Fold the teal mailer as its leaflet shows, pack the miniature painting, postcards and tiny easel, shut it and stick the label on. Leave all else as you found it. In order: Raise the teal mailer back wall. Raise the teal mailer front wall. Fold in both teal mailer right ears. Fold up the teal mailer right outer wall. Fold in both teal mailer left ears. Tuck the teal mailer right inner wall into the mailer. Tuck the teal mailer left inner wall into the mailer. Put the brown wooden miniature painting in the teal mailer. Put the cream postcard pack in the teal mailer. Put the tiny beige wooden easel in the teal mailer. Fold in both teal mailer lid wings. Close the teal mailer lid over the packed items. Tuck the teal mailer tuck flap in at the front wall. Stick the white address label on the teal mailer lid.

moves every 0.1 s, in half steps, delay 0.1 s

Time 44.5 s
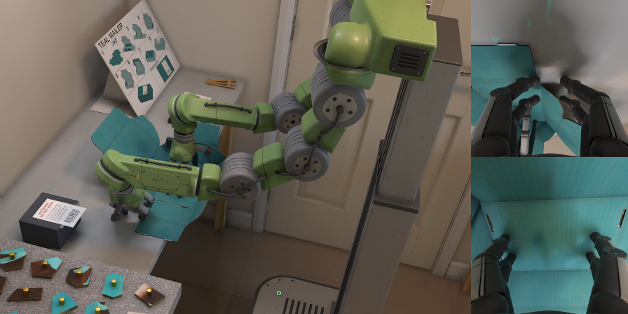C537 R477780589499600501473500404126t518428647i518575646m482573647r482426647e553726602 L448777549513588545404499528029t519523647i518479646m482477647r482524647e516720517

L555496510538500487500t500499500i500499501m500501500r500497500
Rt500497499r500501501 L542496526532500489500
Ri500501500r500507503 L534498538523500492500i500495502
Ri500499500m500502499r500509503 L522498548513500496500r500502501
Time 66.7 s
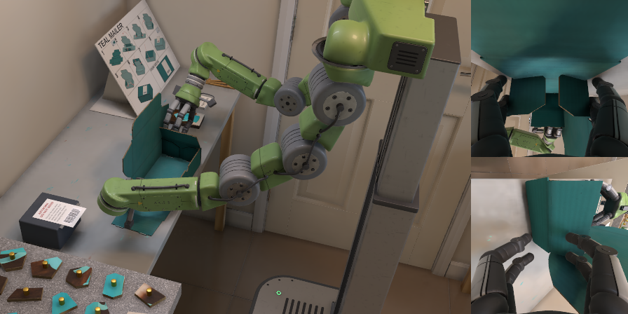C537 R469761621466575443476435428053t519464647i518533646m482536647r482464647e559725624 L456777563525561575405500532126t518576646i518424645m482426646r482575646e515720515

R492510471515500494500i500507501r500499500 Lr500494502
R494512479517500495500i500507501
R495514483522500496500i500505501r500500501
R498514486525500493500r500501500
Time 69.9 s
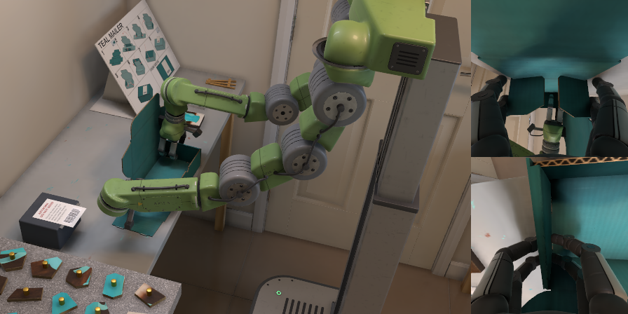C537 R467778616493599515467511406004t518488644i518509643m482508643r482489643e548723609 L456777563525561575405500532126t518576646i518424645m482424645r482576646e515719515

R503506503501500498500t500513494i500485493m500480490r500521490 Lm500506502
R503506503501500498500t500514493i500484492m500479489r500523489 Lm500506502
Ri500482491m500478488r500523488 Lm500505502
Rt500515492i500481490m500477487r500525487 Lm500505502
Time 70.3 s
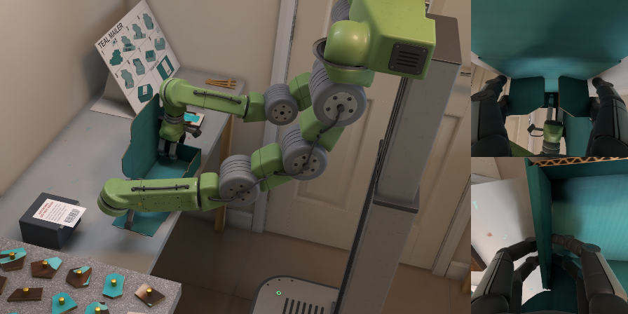C537 R467778616494598517467514407004t518489644i518509643m482508643r482489643e547722608 L456777563525561575405500532126t518576646i518424645m482424645r482576646e515720515

Rt500516492i500480490m500476487 Lm500505503r500494502
R503506503500500500500t500512494i500484492m500481490r500520490
R501506502499498502500t500504498i500494498m500493497r500507497
R499506502496498507500t500499500i500501500m500501500r500499500
R499506502495498512500t500499500
R499504502497498518500t500499500i500502500m500502500r500499500 Lm500507502r500495502
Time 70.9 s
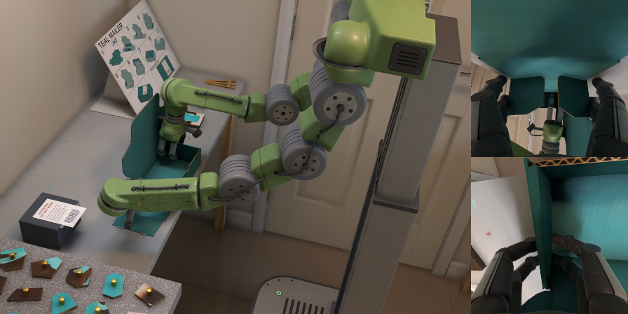C537 R466778616490598515467511406006t519487644i518509643m482509643r482487644e550724609 L456777563526561575405500532126t518576646i518424645m482423646r482575646e515719515

R501500502499498525500t500498500i500503500m500502500r500499500
R502492499501498533500t500495500i500507501m500507501r500496500
R504488499504498538500t500492501i500510502m500511502r500493501 Lm500506502
R506488500509498539500t500494502i500510503m500510502r500493502 Lr500495502
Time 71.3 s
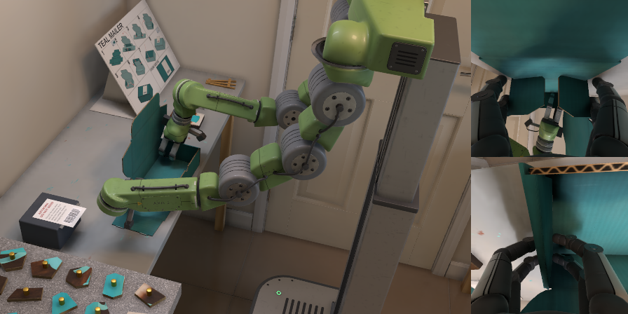C537 R465778616471594515467504406016t519483644i518515644m482514644r482483644e563730609 L456777563525561575405500532126t518576646i518424645m482425646r482575646e515720515

R506492500508498537500t500498501i500507502m500505501r500496501
R506494500508498537500t500500502i500505502m500502502r500498502
R504494501511498539500t500501500i500496500m500497500r500503500 Lm500504502r500495503
R504496501511500539500t500505498i500487496m500490497r500510497
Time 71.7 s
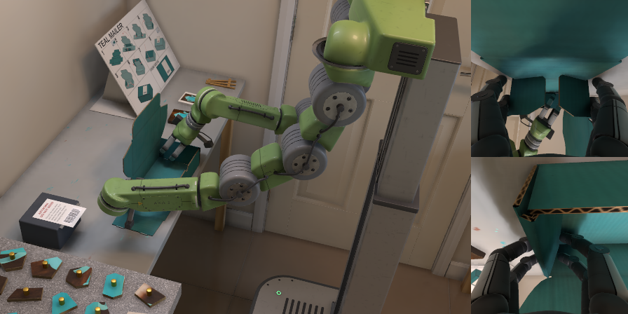C537 R466776616449584519468502405029t519479646i518524646m482521646r482478646e574734609 L456777563525561575405500532126t518576646i518424645m482426646r482576645e515720515

R506498500510500537500t500510496i500480493m500483494r500516494 Lm500504501
R506498500510500537500t500507497i500485495m500488496r500511496 Lm500503501
R504498499509498531500t500507497i500486495m500489496r500513495
R504498499506498523500t500506498i500493498r500512495 Lr500494502
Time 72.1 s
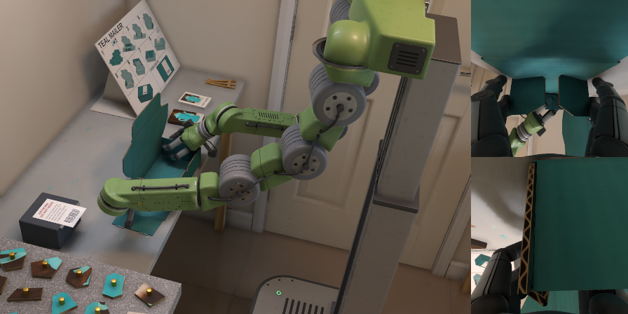C537 R466775616428565525467500405009t519486644i518511643m482510643r482487644e587736609 L456777563525561575405500532126t518576646i518424645m482425646r482576646e515720515

R502498499504500513500t500509498i500493498m500489496r500515494
R502500499r500515494
R502502499501500504500i500492498m500489495
R502504499m500488494 Lr500496501
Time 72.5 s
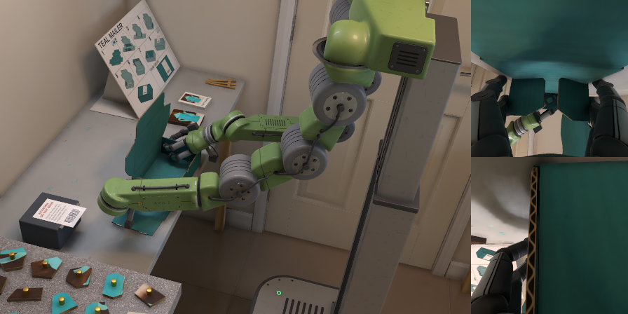C537 R466774616422557526468500405005t519488644i518509643m482509643r482488644e591737610 L456777563525561575405500532126t518576645i518424645m482424645r482575646e515720515

R502508499
R502512499i500492497
R502516501
R502520501 Lr500497501
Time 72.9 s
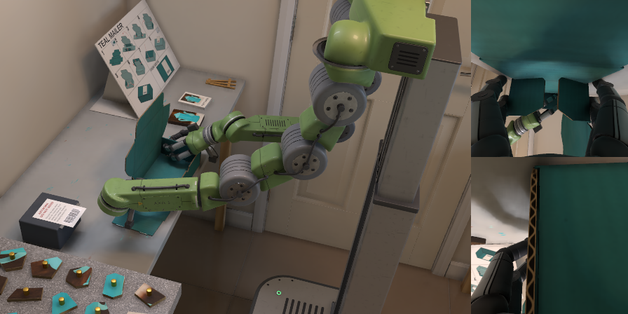C537 R466775616422557526468500405005t519488644i518509643m482509643r482488644e591737610 L457777563526561575405500532126t518576645i518424645m482424645r482574646e515719515

R503526503
R505532503i500489495m500489495r500514494 Lm500506502
R505536503 Lr500498501
R505542505
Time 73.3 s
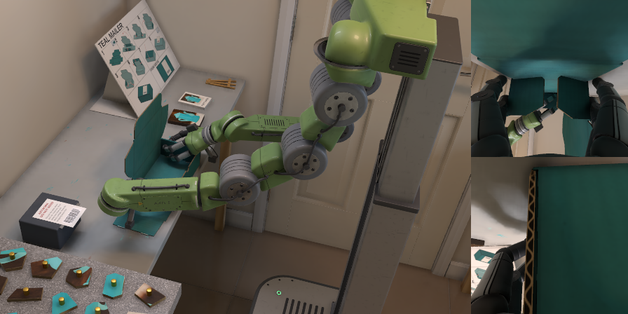C537 R465776616423559525469500405004t518488644i518508643m482509643r482488644e590737610 L457777563526561575405500533126t518576645i518424645m482424645r482574646e515719515

R508546506
R508550506 Lr500498501
hold
hold
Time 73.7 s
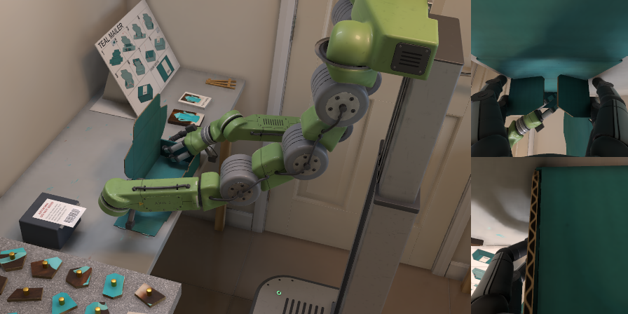C537 R465776616424560526470503405004t518489644i518509643m482509643r482488644e589737610 L457777563526561575405500532126t518576645i518424645m482425646r482576646e515719515

hold
R507552504
R507556502
R507558502
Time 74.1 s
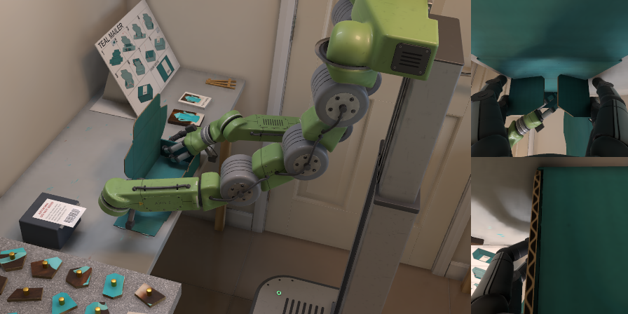C537 R465776616424559526470503405004t518489644i518509643m482509643r482488644e589737610 L457777563525561575405500532126t518576645i518424645m482425646r482576646e515719515

R507562504 Lm500505502
hold
hold
Lm500504502
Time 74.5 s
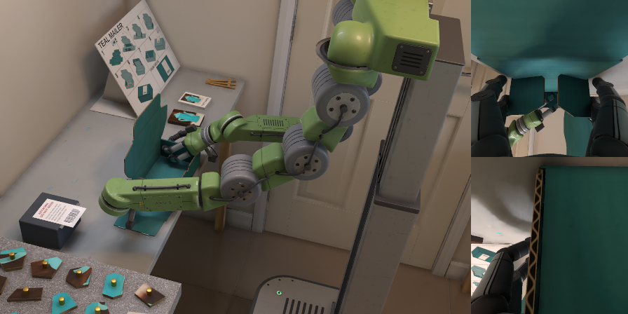C537 R465776616423559526471505404004t519489644i518509643m482508643r482488644e589737610 L457777563525561575405500532126t518576645i518424645m482425646r482576646e515719515

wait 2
R509562504t500505498i500491496m500492496r500511495
R509560504t500502499i500497499m500497499r500504499
Rt500499500i500501500m500501500r500499500 Lm500504502
Rm500501500r500499500
Rt500498500i500501500m500502500r500498500
Rt500498500i500502500m500502500r500498500
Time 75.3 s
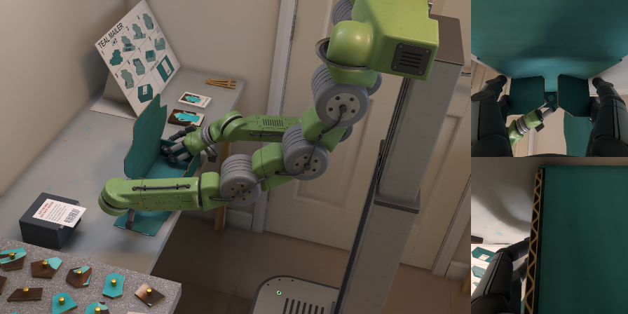C537 R465776616423559526471504404008t519488644i518511643m482510644r482486645e589737610 L457777563526561575405500532126t518576645i518424645m482424646r482576646e515719515

Rt500497500i500502500m500502500r500498500 Lr500496502
Rt500499500
hold
Rt500499501i500502501m500503501r500498501
Rt500496502i500504502m500506502r500497501
Rt500495502i500506502m500507502r500496501
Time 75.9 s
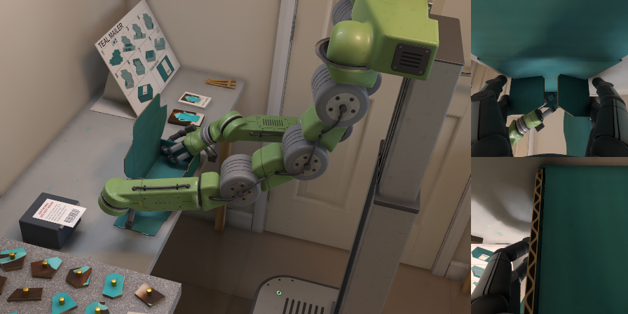C537 R465776616423559526471505404012t519485644i518514643m482512644r482484645e589737610 L457777563526561575405500532126t518576645i518424645m482424646r482576646e515719515

Rt500496502i500505502m500506502r500497501 Lm500505501
Rt500497501i500504502
R509558504r500498501
R509550502
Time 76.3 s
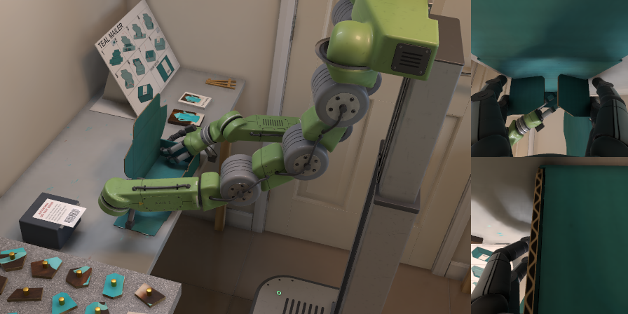C537 R465776616423559526471505404023t519480646i518519646m482519646r482480646e589737610 L457777563525561575405500532126t518576645i518424645m482425646r482576646e515719515

R509542502494506510500m500501500
R506528500498506509500
R504512501501506510500 Lr500495501
R503502503505504511500i500502500 Lm500504502
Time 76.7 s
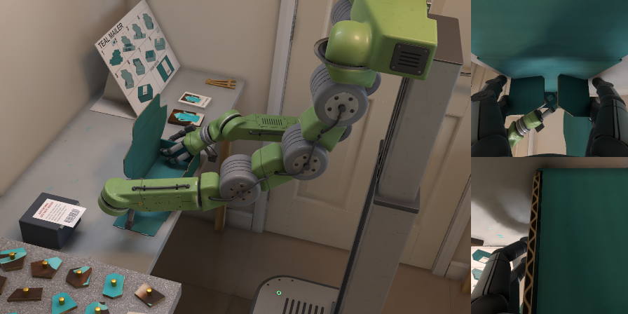C537 R465777616425561525470503405024t519479646i518519646m482520646r482479647e588737610 L457777563525561575405500532126t518576645i518424645m482425645r482576646e515719515

R503494503509506510500i500503501
Ri500501500
R502500501 Lr500498501
hold
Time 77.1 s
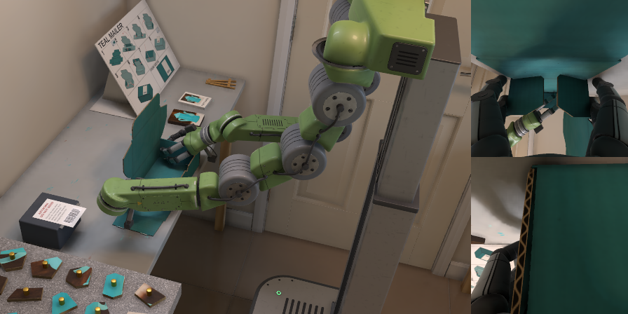C537 R465775616424559528468504405027t519479646i518522647m482521646r482479647e589737610 L456777563526561575405500533126t518576645i518424645m482424645r482574646e515719515

hold
R501502502502500501500t500502500m500498500r500503500
R501500502504502501500i500496499m500497500r500504499 Lr500498501
R501500502504504501500t500506498i500489497m500490497r500511497 Lm500505502
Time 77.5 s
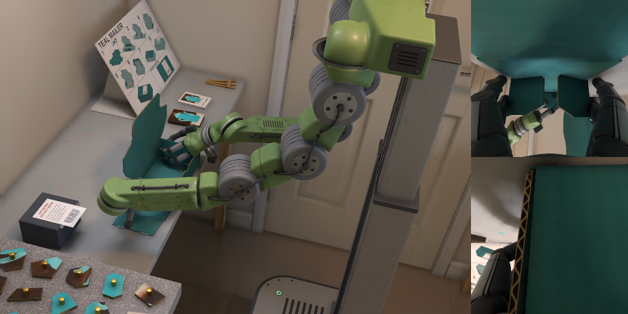C537 R465775616424558529468505405026t519480646i518522647m482520646r482479647e589737610 L456777563526561575405500533126t518576645i518424645m482424646r482575646e515719515

R498500501504504501500t500508497i500485495m500488496r500513495
R496500501504502501500t500511496i500481493m500484494r500516494 Lm500505502
R498500501504502499500t500509496i500484493m500487494r500515493 Lr500497502
Rt500510497i500487495m500488495r500518493
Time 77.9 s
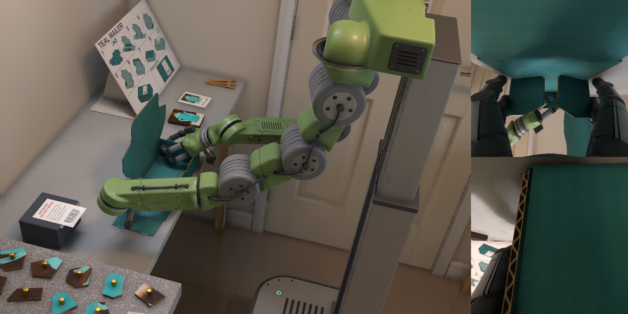C537 R464775616425557533465508407006t519488644i518510643m482509643r482488645e587737609 L456777563526561575405500532126t518576645i518424645m482424646r482576645e515719515

Ri500489496
R502500499r500518493
R501504498m500488495r500517492 Lr500495502
R501512498i500488495
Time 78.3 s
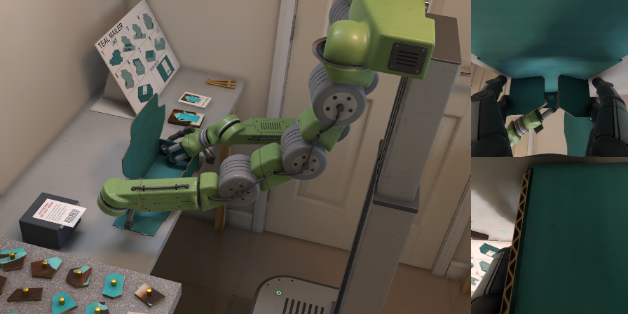C537 R464776616425557534465509407004t519489644i518510643m482508643r482488645e587737609 L456777563525561575405500532126t518576645i518424645m482425646r482577645e515719515

R502520499
R502528499t500509496i500489496 Lm500504502r500495502
R502536499i500488495 Lr500494502
R502544501
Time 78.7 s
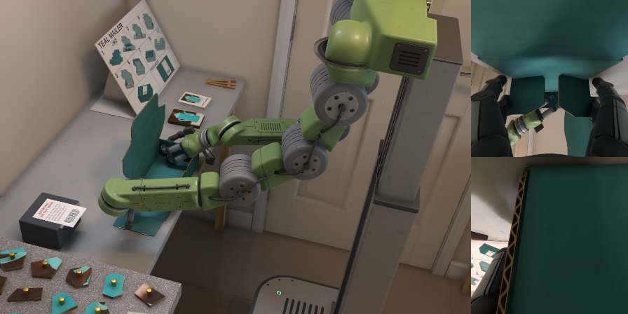C537 R464776616425557533465508407004t518489644i518509643m482508643r482488645e587737609 L457777563525561575405500532126t518576645i518424645m482425646r482577645e515719515

R502552501
R505556503 Lr500493503
R505560503
Lm500502501
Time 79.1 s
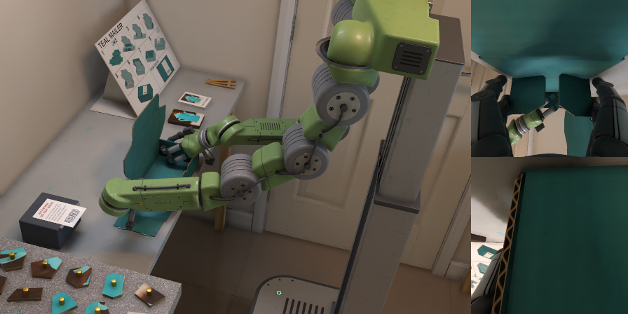C537 R464777616425558532465507406004t518487645i518507642m482506642r482487645e586737609 L457777563525561575405500532126t518576645i518424645m482426647r482577645e515719515

hold
Lr500492503
hold
hold
R505540505t500506498i500495498m500496498r500510497 Lm500502500r500493503
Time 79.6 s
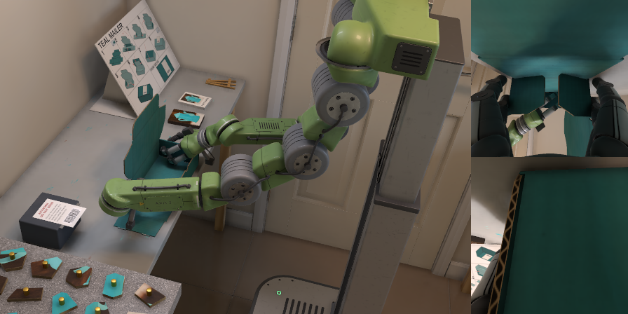C537 R464777615426559531466507406004t518487645i518506642m482506642r482486645e585737609 L457777563525561575405500532126t518576645i518424645m482425646r482576645e515719515

R505524505506500507500t500501500i500500501m500499500r500501500
R503506503504498507500t500499500i500501500m500501500r500499500
R502490501502498508500i500501500m500501500 Lm500504502
R501484504498496509500t500500499 Lm500506502
